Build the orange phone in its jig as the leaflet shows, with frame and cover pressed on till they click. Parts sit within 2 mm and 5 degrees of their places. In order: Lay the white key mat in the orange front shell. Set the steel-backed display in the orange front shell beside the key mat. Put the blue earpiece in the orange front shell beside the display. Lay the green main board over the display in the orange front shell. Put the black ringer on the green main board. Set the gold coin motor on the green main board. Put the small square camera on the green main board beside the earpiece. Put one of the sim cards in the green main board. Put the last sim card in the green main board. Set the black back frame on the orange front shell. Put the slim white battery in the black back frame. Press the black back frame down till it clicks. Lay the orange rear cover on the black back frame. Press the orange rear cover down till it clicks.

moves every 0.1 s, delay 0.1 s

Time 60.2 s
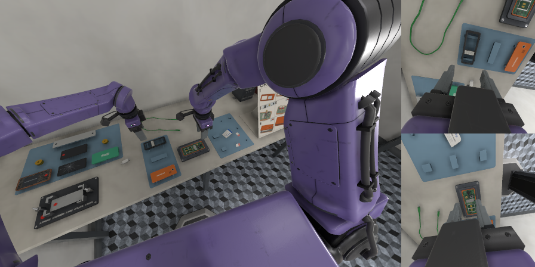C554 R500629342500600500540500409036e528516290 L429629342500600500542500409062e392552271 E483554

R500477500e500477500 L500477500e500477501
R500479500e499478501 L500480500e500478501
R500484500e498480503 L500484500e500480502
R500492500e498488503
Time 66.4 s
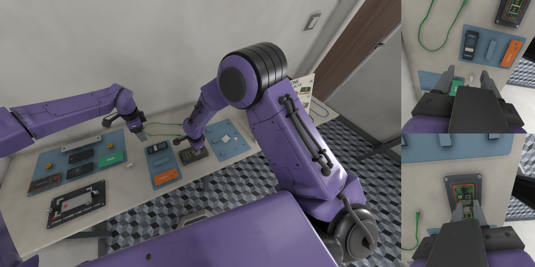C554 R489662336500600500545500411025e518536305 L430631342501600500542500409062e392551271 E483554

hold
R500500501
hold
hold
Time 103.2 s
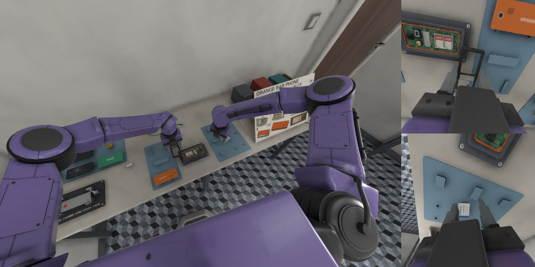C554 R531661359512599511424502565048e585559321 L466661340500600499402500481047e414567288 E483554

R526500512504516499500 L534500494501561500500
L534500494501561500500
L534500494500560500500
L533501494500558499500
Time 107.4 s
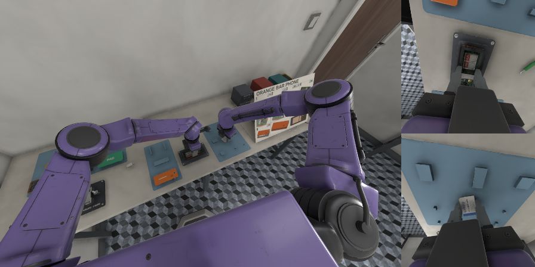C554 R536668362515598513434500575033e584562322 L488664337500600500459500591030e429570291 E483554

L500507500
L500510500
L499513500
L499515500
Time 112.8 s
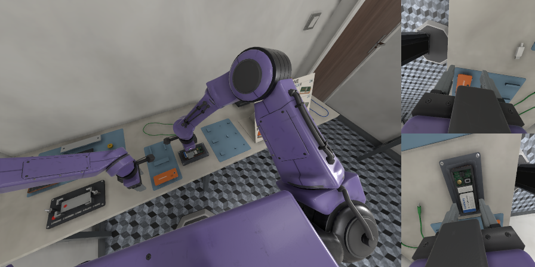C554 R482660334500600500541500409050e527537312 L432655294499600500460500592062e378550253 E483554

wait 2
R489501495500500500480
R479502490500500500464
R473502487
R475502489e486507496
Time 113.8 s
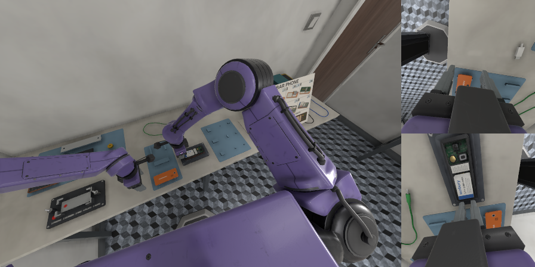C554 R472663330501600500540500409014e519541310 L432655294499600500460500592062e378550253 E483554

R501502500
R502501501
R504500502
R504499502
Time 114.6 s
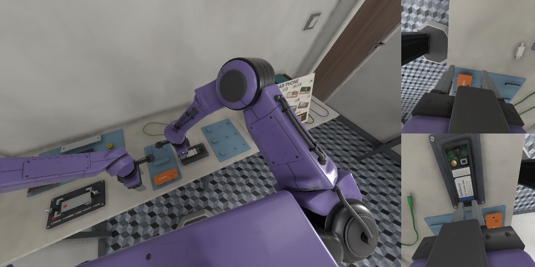C554 R474662331500600500541500409034e521540311 L432655294500600500460500592062e378550254 E483554

R518495507
R517495507
R511497504
hold
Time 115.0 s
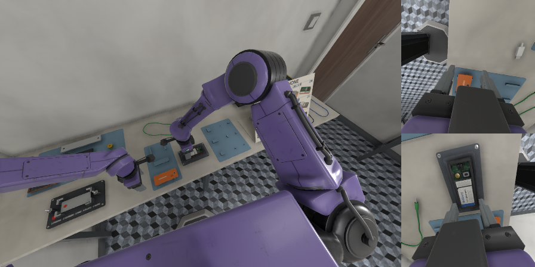C554 R480660333500600500540500409050e525537311 L432655294499600500460500592062e378550253 E483554

hold
hold
R517497507500500500506 L514505506
R536494513500499500513e528491508 L528510513
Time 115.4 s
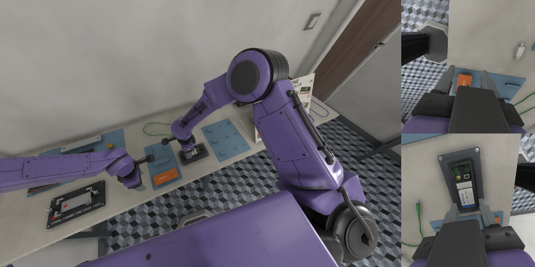C554 R482659334500600500541500409056e527537312 L433655295500600500460500592062e380550255 E483554

R551492519e540488509 L543515519
R557492520500499500506e543489508 L549517521
R558491521 L546516519
R557490520500500500507 L536513515501499499500
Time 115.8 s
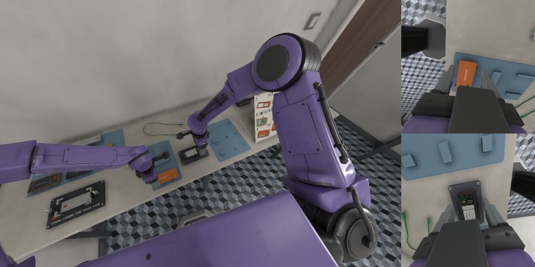C554 R501656341500600500542500409069e541532314 L449662302499600499460500592062e390555271 E483554

R556490520 L521508509
R556490519500499500506e547495499 L509503503501500499500
R557490520e548498498 L502500501
R557490521500499499507e547500495
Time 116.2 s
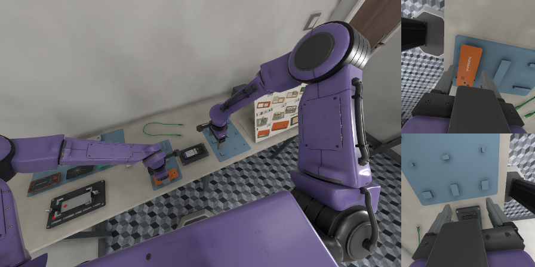C554 R526652350499600500542501409089e560530315 L455664304500600500460500591062e395558276 E483554

R557490521e545501493
R556490520500500499505
R552491519
R545493516
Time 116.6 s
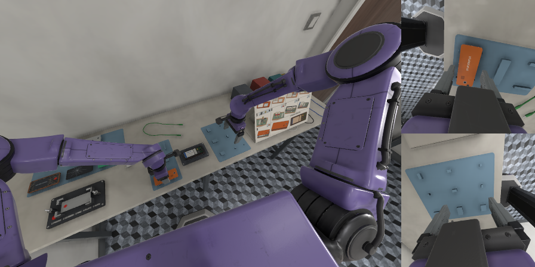C554 R544649357500600500543500409094e576531311 L455664304500600500460500591062e394558275 E483554

R528495510
R513498504
R502499501
hold
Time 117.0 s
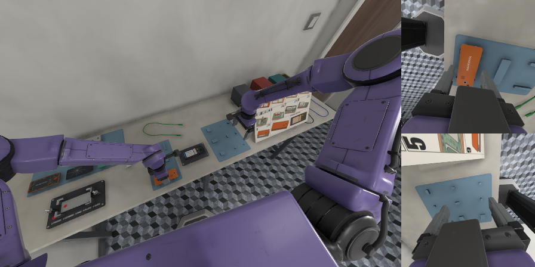C554 R552648360500600500542500409094e581531310 L455664304500600500460500591062e394558275 E483554

hold
L500504499500500500493
L500507499
L500510499
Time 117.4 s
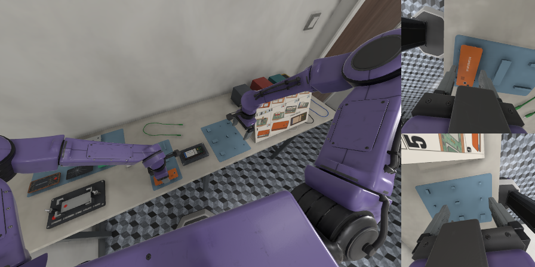C554 R552648360500600500542500409094e581531310 L455665304500600500460500591055e395559276 E483554

L500509500
L500507500
R500500500 L500504500
L500502500
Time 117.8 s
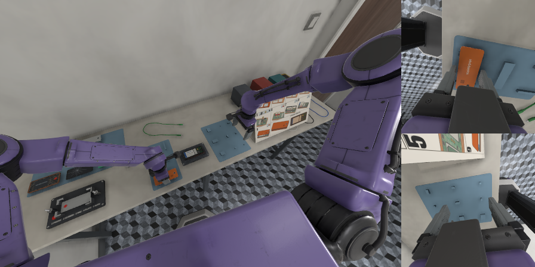C554 R552648360500600500542500409094e581531310 L455668304500600500460500591055e395560276 E483554

hold
hold
L500500500500500500489
hold
hold
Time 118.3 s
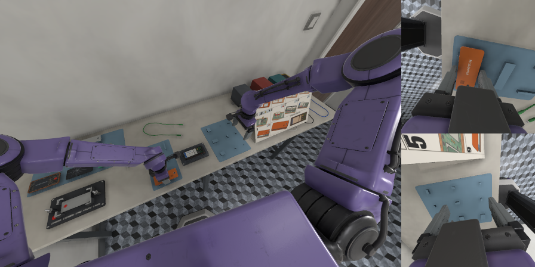C554 R552648360500600500542500409094e581531310 L455668304500600500460500591047e395561277 E483554

hold
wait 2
L502488501
L506478505
L517478517
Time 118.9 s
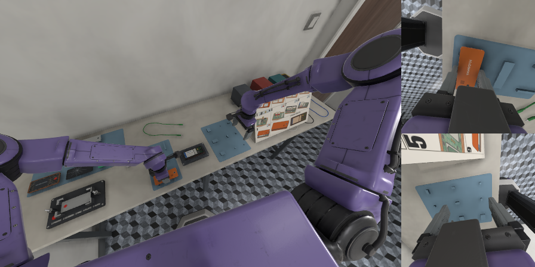C554 R552648360500600500542500409094e581531310 L456664305500600500460500591047e395558276 E483554

L529487528
L537495536
L540499538
L540500539
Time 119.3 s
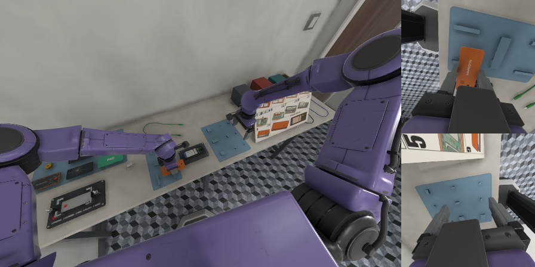C554 R552648360500600500542500409094e580531310 L468661317499600499460500591047e406560283 E483554

L539500538
L538500537
L537500536
L530502530
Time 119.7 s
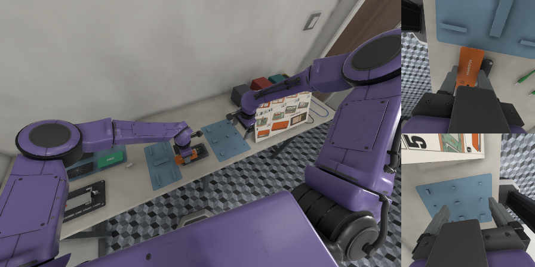C554 R552648360500600500542500409094e581531310 L482661331499600499460501591047e422566290 E483554

L522504522
L511504512
L504502505
hold
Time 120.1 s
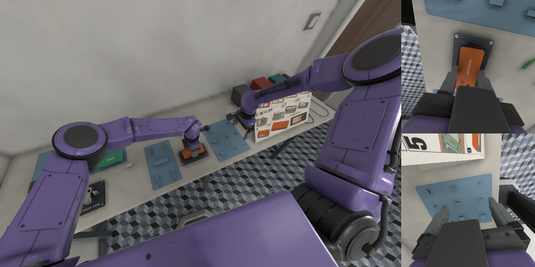C554 R552648360500600500542500409094e580531310 L488662337500600500460500591047e429569291 E483554

hold
hold
L500503500500499500500
L499505500
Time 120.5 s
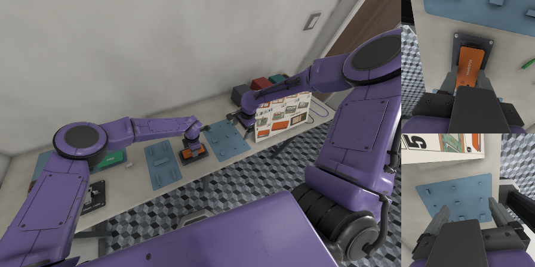C554 R552648360500600500542500409094e581531310 L488663337500600500459500591047e429570291 E483554

L499506499
L499504500
L500502500
hold
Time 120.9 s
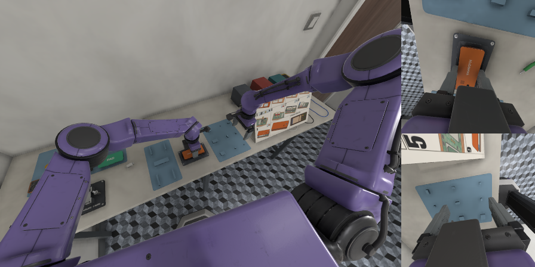C554 R552648360500600500542500409094e581531310 L488664337500600500459500591047e429571291 E483554

hold
L500501500500500500510
L500501500500500500506
hold
hold
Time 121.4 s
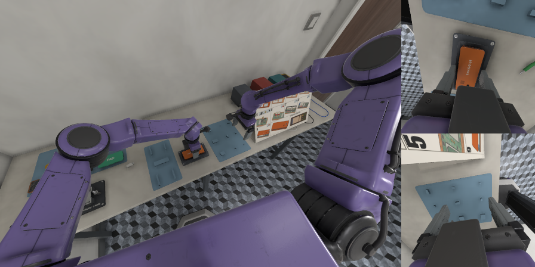C554 R552648360500600500542500409094e581531310 L488664337500600500459500591053e429571291 E483554

L500497500
L500494500
L500493500
L500495500
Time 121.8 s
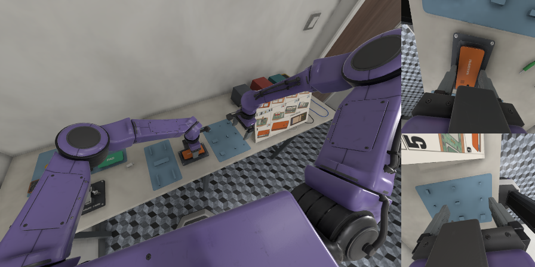C554 R552648360500600500542500409094e581531310 L488663337500600500459500591053e429570291 E483554

hold
hold
L500500499500500500477
hold
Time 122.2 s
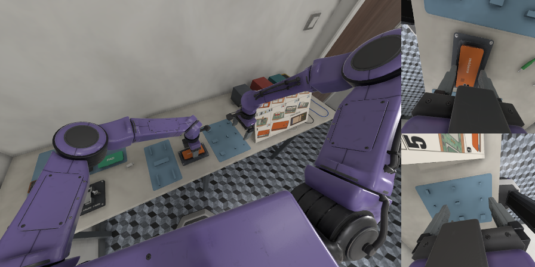C554 R552648360500600500542500409094e581531310 L488662337500600500459500591053e429569291 E483554

hold
hold
hold
L500503500
L500506500
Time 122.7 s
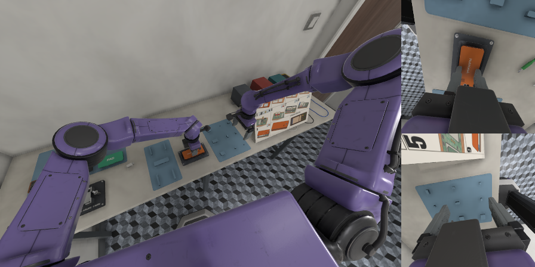C554 R552648360500600500542500409094e581531310 L488662337500600500459500591030e429569291 E483554

hold
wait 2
L500505500
L500508500
L500511500
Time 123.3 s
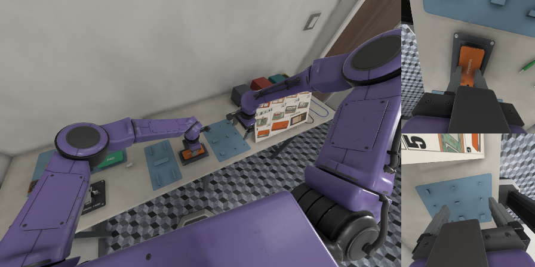C554 R552648360500600500542500409094e581531311 L488664337499600501459499591030e429570292 E483554

L499513500
L499515500
L499516500
hold
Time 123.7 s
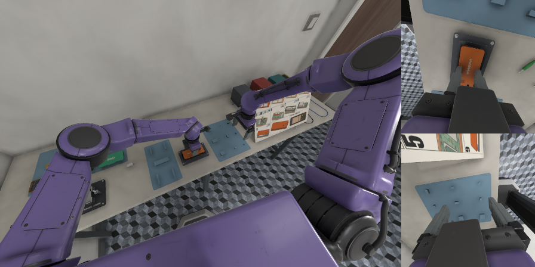C554 R552648360500600501542501409094e580532312 L488664338499600501459498591030e429571293 E483554

hold
L499518500
L499519500
hold
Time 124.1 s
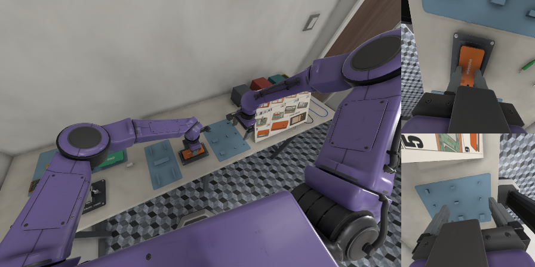C554 R552648360500600501542501409094e581532312 L488664338499600502459498591030e429571293 E483554

hold
hold
L499520500
L499521500
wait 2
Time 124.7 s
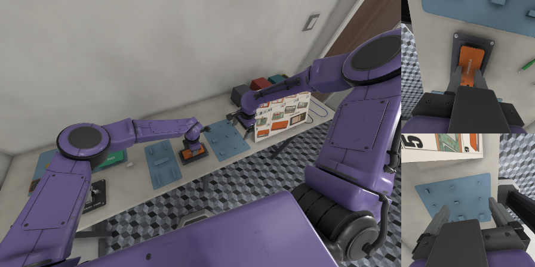C554 R552647361500600501542501409094e581532312 L488664339499600503459497591030e429571293 E483554

hold
L500515500
L500509500
L500505500
L500502500
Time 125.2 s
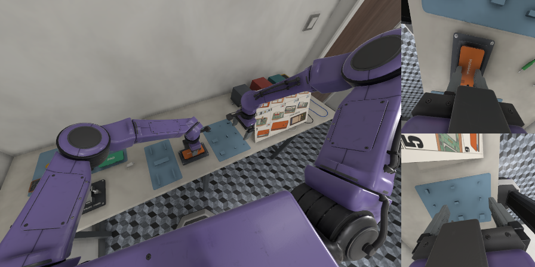C554 R552648360500600501542500409094e581531311 L488663338499600501459498591030e429570292 E483554

L500502500
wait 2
L500502501
hold
L500502502
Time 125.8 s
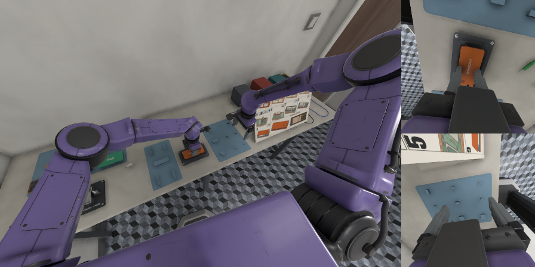C554 R552648360500600500542500409094e581531310 L488663337499600500459500591030e429570292 E483554

hold
hold
hold
L500505500
L500508500
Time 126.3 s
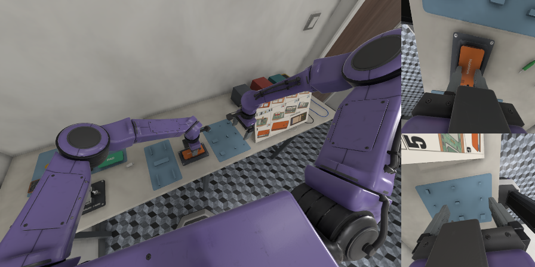C554 R552648360500600500542500409094e581531310 L488664337500600500459500591031e429571292 E483554

L500511500
L500513500
L500515500
L500516500
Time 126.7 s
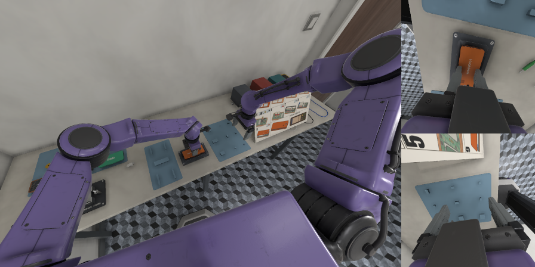C554 R552648360500600501542500409094e581531311 L488664338500600501459499591031e429571293 E483554

hold
hold
L500511500
L500506500
L500504500
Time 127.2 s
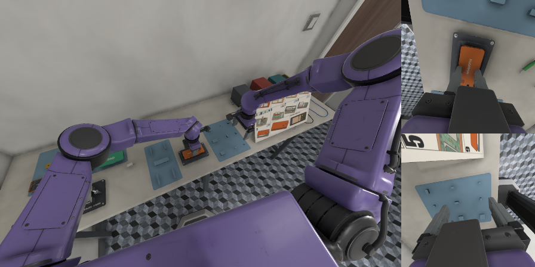C554 R552648360500600501542500409094e581531311 L488664338500600500459500591031e429571292 E483554

L500501500
hold
hold
L497488498500500500504
L491476495500500500520
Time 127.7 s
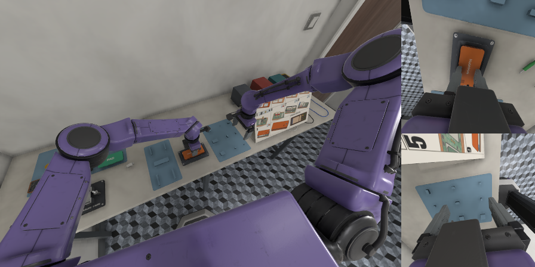C554 R552648360500600500542500409094e581531310 L488663337500600500459500591035e428570291 E483554

L476470487
L463474478500500500516
L454477472e452471481
L452479470499500500517e453472477
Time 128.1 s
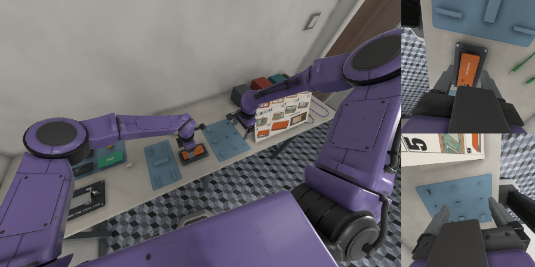C554 R552648360500600500542500409094e580531310 L478654331500600501459499591066e414560287 E483554

L452479470499500500500
L453480471499500500511
L458482474
L465486479
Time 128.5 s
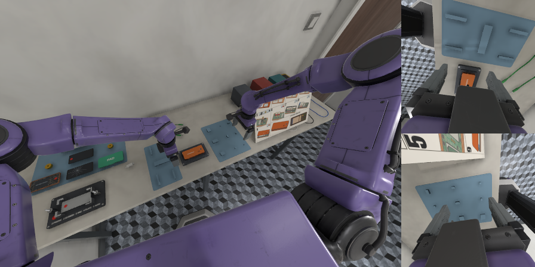C554 R552648360500600500542500409094e581531310 L461646321500600501459499591094e398551276 E483554

L478492487
hold
hold
L500500500
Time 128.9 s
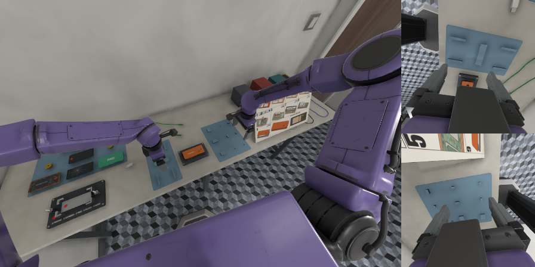C554 R552648360500600500542500409094e581531310 L454643316500600500459500591094e394550272 E483554

hold
hold
hold
hold
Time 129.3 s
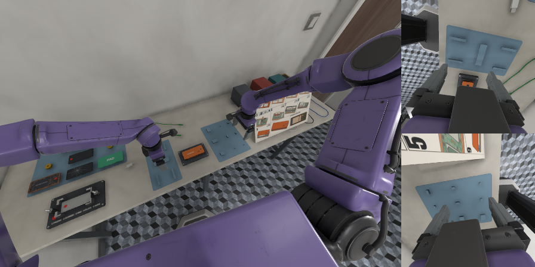C554 R552648360500600500542500409094e581531310 L453643316500600500459500591094e393549272 E483554

hold
hold
hold
hold
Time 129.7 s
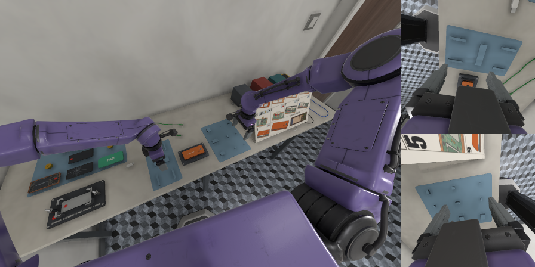C554 R552648360500600500542500409094e581531310 L453643316500600500459500591094e393549271 E483554

hold
hold
hold
hold
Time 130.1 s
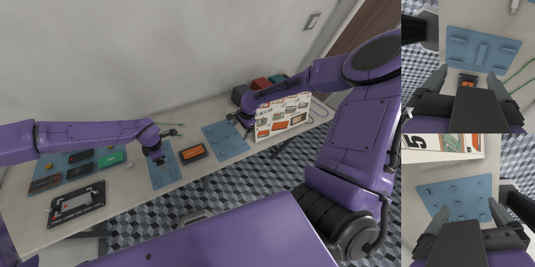C554 R552648360500600500542500409094e581531310 L453643316500600500459500591094e393549272 E483554

hold
hold
hold
hold
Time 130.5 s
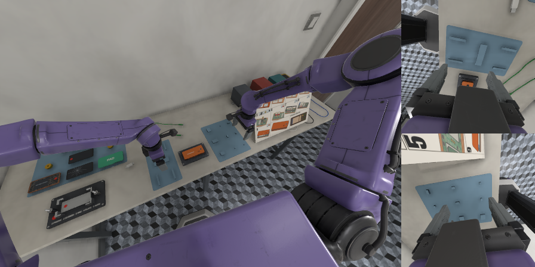C554 R552648360500600500542500409094e581531310 L453643316500600500459500591094e393549271 E483554

done
